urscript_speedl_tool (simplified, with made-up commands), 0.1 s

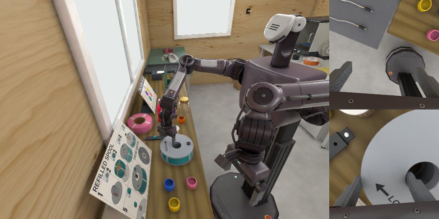R -31 747 774, -1 100 0, 85 0 -53, 75. L 195 482 306, 0 100 0, -31 0 95, 110. Base. Camera 1675, -4 55 84, 100 7 0

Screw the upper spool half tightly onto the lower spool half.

right: speedl(in_tool([0.038, 0.002, 0.004, 0.00, 0.00, 0.62]), a=5)
right: rq_move(115)
left: speedl(in_tool([0.000, 0.000, 0.000, 0.00, 0.00, 0.00]), a=5)
left: rq_move(0)
set_base([0.000, 0.000, 0.00])
